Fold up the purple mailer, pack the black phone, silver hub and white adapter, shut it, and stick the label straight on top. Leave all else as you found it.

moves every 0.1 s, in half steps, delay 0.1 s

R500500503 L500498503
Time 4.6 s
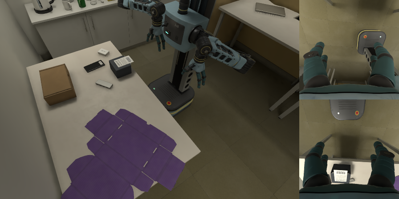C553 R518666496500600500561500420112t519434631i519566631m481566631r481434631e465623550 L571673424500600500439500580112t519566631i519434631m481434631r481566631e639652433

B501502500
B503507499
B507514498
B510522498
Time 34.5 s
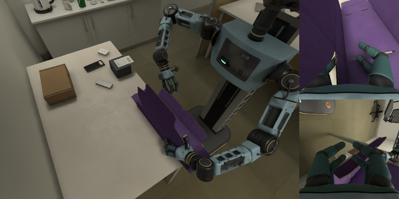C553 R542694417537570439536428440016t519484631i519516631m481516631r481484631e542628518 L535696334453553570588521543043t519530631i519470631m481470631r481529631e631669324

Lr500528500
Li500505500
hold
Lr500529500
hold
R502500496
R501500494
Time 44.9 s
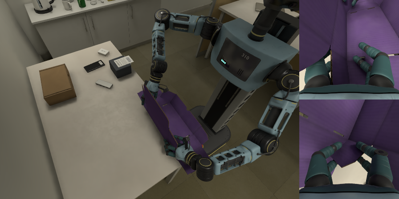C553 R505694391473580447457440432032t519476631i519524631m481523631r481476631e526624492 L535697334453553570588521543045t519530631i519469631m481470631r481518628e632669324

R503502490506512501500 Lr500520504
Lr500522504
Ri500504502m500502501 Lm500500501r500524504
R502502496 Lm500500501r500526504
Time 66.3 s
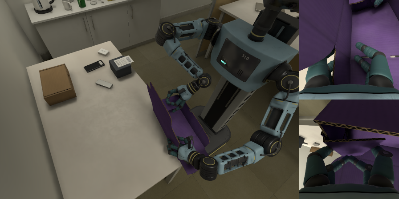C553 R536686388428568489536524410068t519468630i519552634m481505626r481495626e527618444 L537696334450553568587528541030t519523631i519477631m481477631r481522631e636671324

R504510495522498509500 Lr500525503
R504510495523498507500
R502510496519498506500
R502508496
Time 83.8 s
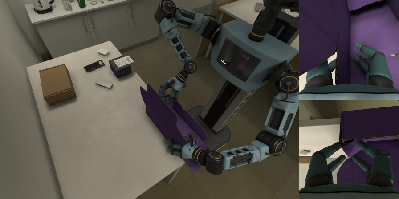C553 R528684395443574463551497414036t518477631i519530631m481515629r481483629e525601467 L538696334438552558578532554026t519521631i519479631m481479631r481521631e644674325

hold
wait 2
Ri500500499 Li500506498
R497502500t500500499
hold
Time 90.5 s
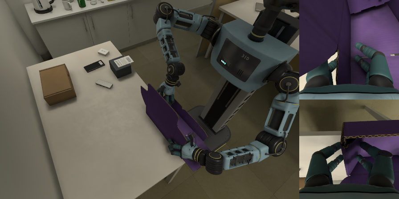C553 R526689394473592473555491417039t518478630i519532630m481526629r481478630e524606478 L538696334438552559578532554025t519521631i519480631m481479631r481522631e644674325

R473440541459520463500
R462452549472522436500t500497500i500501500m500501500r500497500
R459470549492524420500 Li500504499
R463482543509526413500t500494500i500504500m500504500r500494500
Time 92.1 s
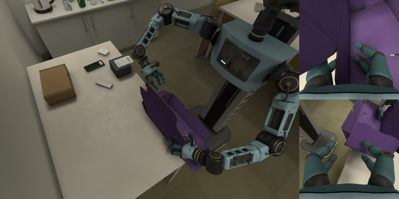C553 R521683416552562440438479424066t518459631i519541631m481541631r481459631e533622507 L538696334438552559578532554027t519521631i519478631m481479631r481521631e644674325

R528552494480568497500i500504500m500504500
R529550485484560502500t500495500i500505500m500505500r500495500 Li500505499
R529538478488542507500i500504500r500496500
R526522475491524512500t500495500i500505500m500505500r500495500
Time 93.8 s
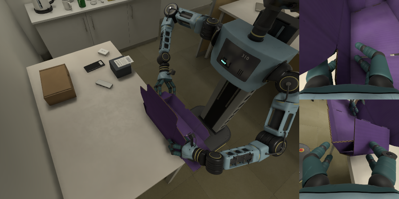C553 R532690406506549413416456469091t518447631i519554631m481553631r481447631e543627519 L538696334438552559578532554026t519521631i519479631m481479631r481521631e644674325

R497492492t500519500i500471500m500471499r500529499 Li500506498
R497490492501498504500t500530497i500455493m500456492r500544492
R496490491501498504500t500520498i500468495m500471495r500528495
R496492491501498504500t500521495i500474492m500480493r500519493
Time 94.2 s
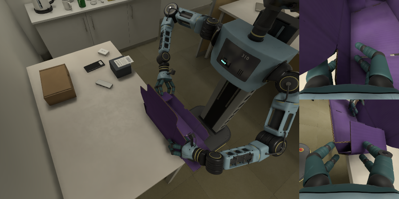C553 R531689405506549413416455469054t518464632i519534632m481528631r481473631e543627519 L538696334438552559578532554026t519521631i519479631m481479631r481521631e644674325

R493492488501498504500t500510497i500486495m500495498r500508497
R494492485501498504500t500497500i500504500m500511503r500495501
R492490483501498504500t500486503i500516503m500522505r500484503
R494492482501498504500t500480503i500525504m500528505r500477503
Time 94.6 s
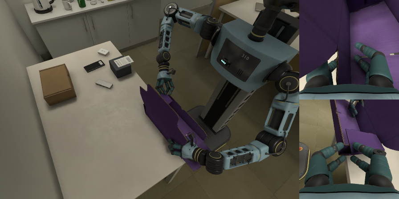C553 R531687404506550413418453467025t518477629i519518628m481516628r481481629e542626518 L538696334438552558578532554026t519521631i519479631m481479631r481521631e644674325

R495492484502496503500t500488501i500515502m500517502r500483502
R492492483504494505500t500492501i500509501m500511501r500487501
R492492483505490506500t500499500i500501500m500503500r500499500 L501524502
R493494480505488506500t500504500i500494500m500494500r500507500
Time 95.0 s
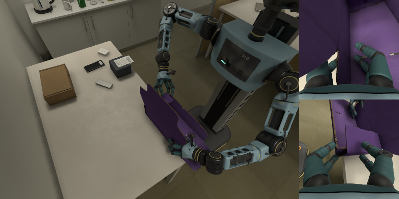C553 R530686402507551414420451465060t518460631i519536631m481536631r481461631e540625516 L538696334438552558578532554026t519521631i519479631m481479631r481521631e644674325

R497498480512486509500t500515498i500479496m500479496r500523496e482494476
R500504477524482512500t500516497i500478495m500477495r500524495e475490467
R504510479540488513500t500510499i500488498m500486498r500516497e466486458 Li500505499r500528501
R508510481554502512500t500501500i500501500m500498500r500507499e461478445 L501524502
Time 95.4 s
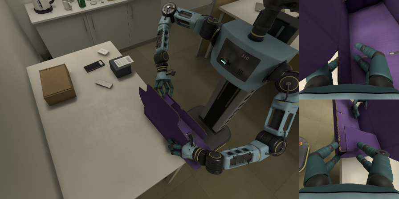C553 R530686400511556418425450456034t518471630i519521629m481523629r481472630e537624513 L538696334438552558578532555026t519521631i519479631m481479631r481521631e644674325

R510506480564514509500i500505502m500502502r500504500
R509504478570522507500t500498501i500508502m500506502r500498501 Lr500528502
R507500480571522504500i500508502m500509503r500495501
R507502482573520500500i500508502m500511503r500494501
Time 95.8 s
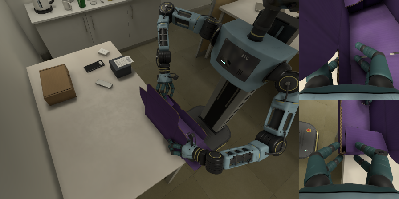C553 R531687399504582443425466444037t518471630i519523630m481520628r481476630e529617500 L538696334438552558578532554026t519521631i519479631m481479631r481521631e644674325

R507500482574514499500i500506502m500511503
R505502484576510498500i500505501m500511503
R504506485573506500500i500504501m500510502
R500516487570504502500e495470351
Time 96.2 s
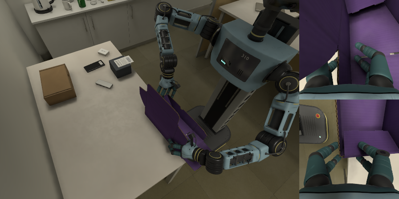C553 R531687398501597475420486442044t518470631i519529631m481527631r481471631e524611484 L538696334438552558578532554026t519521631i519479631m481479631r481521631e644674325

R500520490556502505500i500502500e501486379 Li500504500
Rt501501501e504492422 Lr500528503
Rt501502501m500503500
Rt500503500i500496499m500496499r500503500
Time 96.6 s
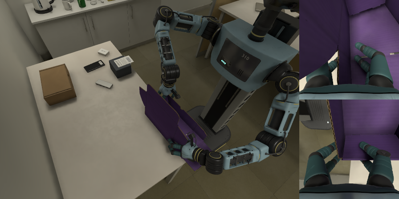C553 R531689398499600507418504442046t519469631i519531631m481532632r481471631e523608464 L538696334438552559578532554026t519521631i519479631m481479631r481521631e644674325

Rt500506498i500490498m500489498r500509499 Li500504499r500527503
Rt500507498i500488498m500488498r500510498
R500506497503496500500
R499506498508492501500t500511497i500487496m500484496r500511496
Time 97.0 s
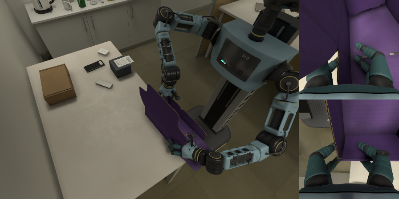C553 R531690398499600509418504442038t519471631i519525630m481528631r481477630e523608463 L538696334438552559578532554026t519521631i519479632m481479631r481521631e644674325

R494508499512490503500t500510498i500491498m500487497r500508498
R493510500518490504500t499510499
R493512500522492506500t499505500i500500501m500496500r500499502 Li500504498
R494514502523494507500t499503500i500504502m500501501r500495502
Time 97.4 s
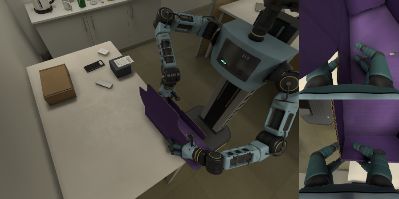C553 R530690398497599516421507439024t519475630i519515628m481518628r481487627e524608459 L538696334438552559578532554026t519521631i519479632m481479631r481521631e644674325

R494514502524496509500t500502500i500506502m500504502r500493502 Li500504498
R494516502526496508500t500501500i500507502m500505502r500494502
R494516502525496506500i500507502m500505501r500495501
R494516502519498506500t500501500m500505501r500496501
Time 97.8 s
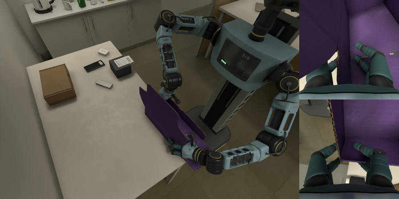C553 R530691398492596526422510439026t519475631i519517629m481519630r481481630e525608453 L538696334438552559578532554026t519521631i519479631m481479631r481521631e644674325

Rt500499500i500507502m500506501
hold
Ri500508502r500498500 Lr500529502
Rt500502500i500506503m500505501r500500501 Li500505499
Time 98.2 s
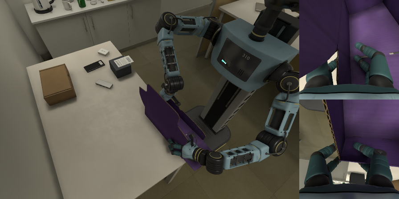C553 R529691399489594532421512440028t519474631i519517628m481519629r481477630e526608450 L538696334438552559578532554027t519521631i519478631m481479631r481520631e644674325

Rt500500501i500508503m500507501r500497500
R496508501t500502500i500506503m500505501r500501500
R497500500506496498500 Li500506499
R497494500510496500500
R499492498514496505500
R500492497517496510500t500498500i500507502m500505501r500497500 Lr500529502
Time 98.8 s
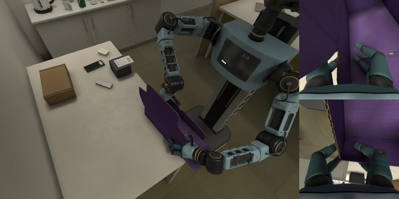C553 R529691399489594534422513439028t519475631i519519629m481522630r481477631e526608449 L538696334438552559578532554026t519521631i519479631m481479631r481521631e644674325

R500494497518496511500
R500496497520496513500i500509502m500506501r500496500
R500498497518496514500i500510502m500506501
R500500497514496512500t500499500i500511502
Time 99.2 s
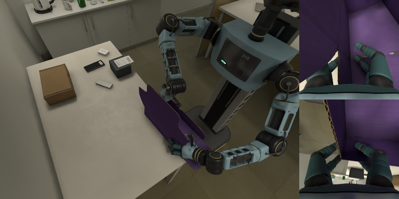C553 R529690399484590541422514439031t519474631i519521630m481524631r481474631e528608445 L538696334438552559578532554026t519521631i519479631m481479631r481521631e644674325

Ri500510501m500505500e512496476
Ri500511502
Ri500511502
Ri500512502
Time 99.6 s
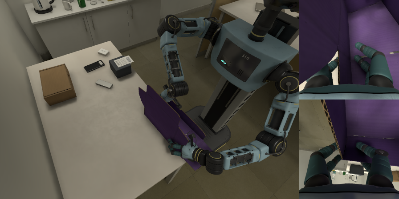C553 R529689399480587545421513440035t519473631i519524630m481528632r481473631e529607442 L538696334438552559577532555026t519521631i519479631m481479631r481521631e644674325

R499500498500500500500 L499502498500500500500r500528502
Ri500513502
hold
Ri500512502m500500499 Li500503499
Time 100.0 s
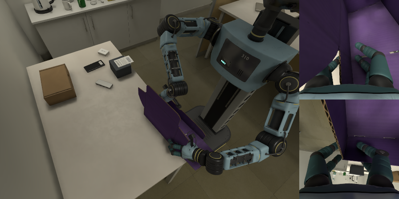C553 R528689399481588544421513441038t519473631i519527630m481530631r481473631e529607443 L537695333438552558578532555024t519521631i519481631m481479631r481525632e644674325

Ri500511502m500499499 Li500501499r500522501
Rm500498499 Li500500499r500521501
Ri500509502m500497499 Li500499500r500519501
R503504498504496502500m500496499 L502514506i500499500r500517501
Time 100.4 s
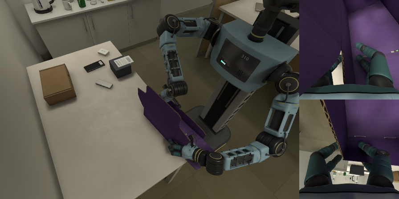C553 R528689399481588544421513441040t519473631i519529631m481531631r481473631e529607443 L537695333437552558578532554023t519521631i519482630m481479631r481527633e644674325

R505504496508492504500i500508501 L506526508i500498501r500516501
R506504495509492506500i500508501m500495499 L506530508i500497501r500515501
Ri500507501 L505530506502500499500r500515501
R504504495508494504500 Lr500516502
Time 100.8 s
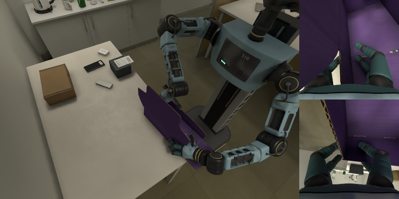C553 R529689399480587545421513440040t519473631i519529631m481529631r481473631e529607442 L538695334437552559578532554026t519521631i519478631m481479631r481523631e645674325

Ri500507501m500495499
hold
Ri500507501m500495499 Li500502500
R504506495 Li500503500
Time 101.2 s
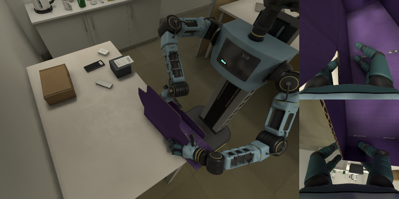C553 R529689399479587545422513439039t519473631i519528631m481528631r481473631e530607441 L539696334438552559578532554028t519521631i519477631m481479631r481521630e645674325

R504508495508496504500i500506501
R505512496509496506500i500506502m500495500
R505514496512494506500 Li500504499
R503516498513494508500
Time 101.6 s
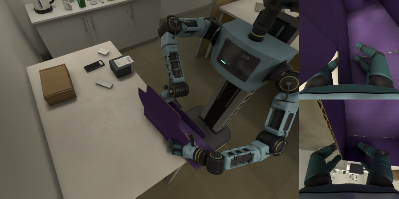C553 R529689399479586546421513440038t519473631i519527631m481527631r481473631e530608441 L539696334438552559578531554028t519521631i519477632m481479631r481521630e645674325

Lr500520504
Li500504499
Li500505498
Rm500497498
Ri500509501
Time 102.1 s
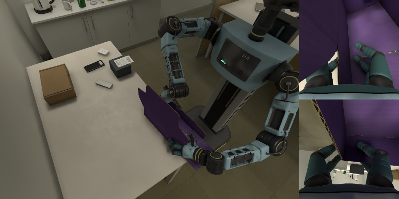C553 R529690399479586545420512441037t519473631i519526631m481526632r481473631e530608440 L539696334438552559578531554027t519521631i519477631m481479631r481521631e645674325

Li500506498
Ri500509502
Ri500509502
R503510498512492503500i500510502m500498499 Lr500521504
R503512498510494503500 Li500506498
R504514499506494501500i500510503 Li500507498
R504514499503496500500m500498499
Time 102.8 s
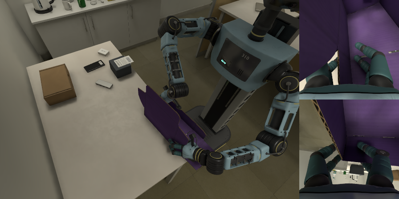C553 R529691399479587545420511441038t519473631i519526630m481526631r481473631e530608441 L539696334438552559578531554027t519521631i519478631m481479631r481521631e645674325

R504516499502496499500m500498499
R504518499503496498500m500498499
R504518499504496499500i500510502 Li500508498
Ri500510502
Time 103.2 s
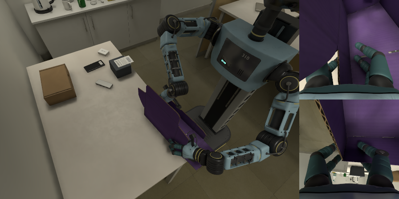C553 R529691399480589542420510441038t519473631i519527631m481528630r481473631e529608443 L539696334438552559578531554027t519521631i519478631m481479631r481521631e644674325

hold
Rm500497500
Lr500522503
Rm500496500 Li500508498
Li500509498
hold
Rm500496500
R504510499508496501500
R506508501508498507500m500495500
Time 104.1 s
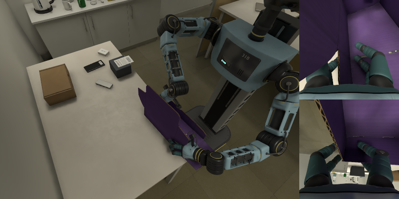C553 R529691399479589541420509441039t519473631i519527631m481528631r481473631e529608443 L539696334438552559578531554027t519521631i519478631m481479631r481521631e644674325

R511508502503500510500
R515510504498502514500m500494500 L498526501i500509497
R522512506493502520500m500493500
R525512506491504524500m500492500
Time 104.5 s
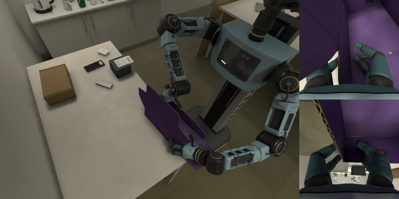C553 R530691399476589539418503442038t519473631i519526631m481530632r481473631e529607443 L538696334438552559578531554026t519521631i519479631m481479631r481521631e645674325

R528514507488504527500i500511501m500490499
R526514508486506528500e512484483
R525516506486506531500i500513501m500488498
R525514506485506529500i500514502m500487498 Li500507498
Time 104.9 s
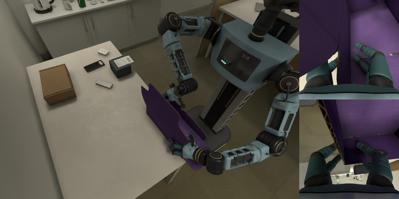C553 R534693400465588533417487446035t519473631i519524631m481531632r481473631e529605443 L539696334438552559578531554025t519521631i519480631m481479631r481521631e644674325

R524514505488506527500i500515501 Li500506498
R520512503488506521500m500486497
R512510503494504515500i500515502m500486497
Ri500515502m500486497 Li500505498
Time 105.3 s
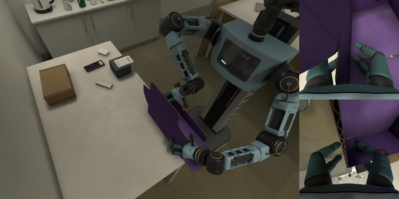C553 R537694401454585527418471451038t519473631i519526631m481530632r481473631e531603440 L539696334438552559578531554024t519521631i519481631m481479631r481521631e644674325

R503506500m500486497
Li500504499
hold
Rm500486496 Li500503499r500521503
hold
L499502498500500500500i500503499
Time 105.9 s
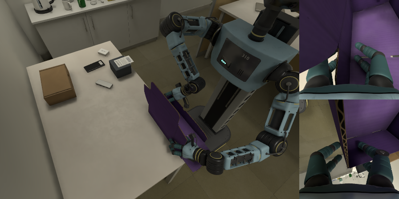C553 R537694401453584525418469452039t519472631i519527631m481527631r481473631e532603440 L539696334438552559578531554024t519521631i519481631m481479631r481521631e644674325

Rm500487497 Li500502499
Rm500487497
Rt500501500 Li500501500r500519502
Li500498501r500517501
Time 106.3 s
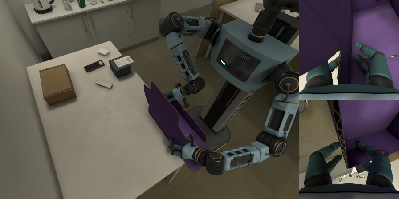C553 R537694401453584525418469452040t519472631i519527631m481526630r481473631e532603440 L538695333439552559578531554023t519521631i519482630m481479631r481524633e644674325

Rm500489498 Li500497501r500516501
Rt500502500 L501498502500500500500
Lr500515501
Lr500513500
Rt500502500m500490498 L500502500r500509500
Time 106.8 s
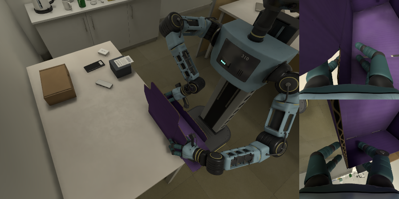C553 R537694401453584525418469452039t519472631i519527631m481526631r481473631e532603440 L538695333439552559578532553025t519521631i519480631m481479631r481529633e645674325

Lr500506500
L501500502500500500500r500503500
R501506502t500502500m500490499 Lr500502500
Lr500500501
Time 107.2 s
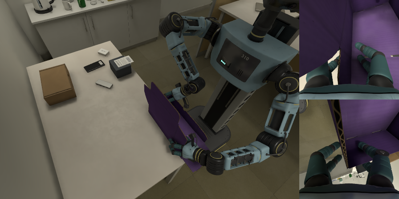C553 R537694401453584525418469452039t519472631i519528631m481526631r481473631e532603440 L538695334439552559578532553025t519521631i519479631m481479631r481530632e645674325

Rt500503500 L500500500r500499500
Lt500502500i500497500m500498500
Ri500513501m500490498 Lt500503500m500497500r500500499
Li500497500r500499499
Rt500502499i500512501m500491498 Lr500498499
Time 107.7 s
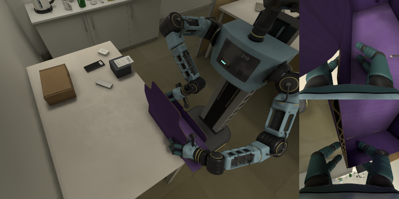C553 R537694401453584525418469452039t519473632i519528631m481526631r481473631e532603440 L539694334439552559579532553030t519523631i519477631m481477631r481529632e645674325

Lr500497499
L504496492501498502500r500497499
L512490479r500497499
L525474453r500497500
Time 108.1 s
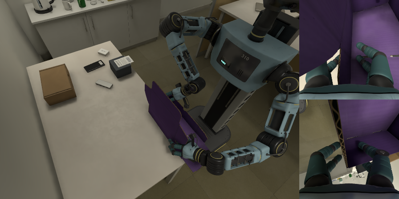C553 R537694401452584525418468452039t519473631i519528631m481526631r481473631e532603440 L539694333438552559578532554032t519524631i519476631m481476631r481526631e645674325

L543458427
Rm500493499 L556444412
Ri500511501 L562440410
L571444441497512490500
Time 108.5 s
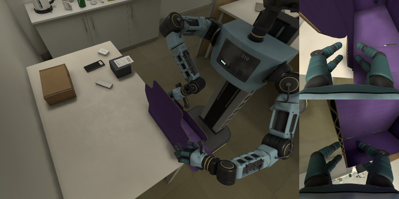C553 R537694400452584525419468452039t519473631i519528631m481526631r481473631e532603440 L545688322438551559578532554032t519524631i519476631m481476631r481524631e648671321

Ri500510501m500494499 L580452487495530476500t500499500i500501500m500502500r500499500
L573458527486544475500t500495500i500505500m500506500r500495500
L550458550475550487500
Rm500494499 L518456570465552504500t500495500i500505500m500506500r500495500
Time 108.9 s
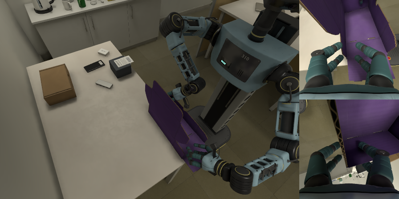C553 R537694400452584525418468452039t519473631i519528631m481526631r481473631e532603440 L558679320454561565589527537025t519520631i519479631m481480631r481521631e651664315

Rt500501500i500509501 L487452592459552519500t500495500i500505500m500506500r500495500
Rm500495499 L463454611455552527500t500495500i500505500m500506500r500495500
L448460617456550531500t500495500i500505500m500506500r500495500
L435470617457550533500t500495500i500505500m500506500r500495500
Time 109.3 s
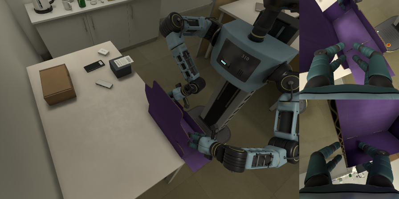C553 R537694400452584525419468452039t519473631i519528631m481526631r481473631e532603440 L556673333464570561591540508015t519515631i519484631m481486631r481516631e646663314

Ri500508501m500495499 L425480612460552533500t500495500i500505500m500506500r500495500
L414488608463554533500t500495500i500505500m500506500r500495500
L407492606463556533500t500495500i500505500m500506500r500495500
Ri500507501 L402494606464554532500t500495500i500505500r500495500
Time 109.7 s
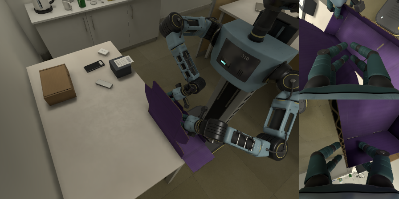C553 R537694400452584525419468452039t519473631i519529631m481527631r481473631e532603439 L542670353468578554577554467002t519508631i519490631m481493632r481510631e628661319

Rt500501500m500495499 L404496608464552532500t500496500i500505500r500495500
Rt501500500 L409504612469544529500t500499500i500501500m500503499r500498500
Rt501500500i500506501 L415516612473536523500t500491495i500513493m500515492r500486493
Rt500499500 L420530613477530520500t500496498i500506497m500507496r500494497
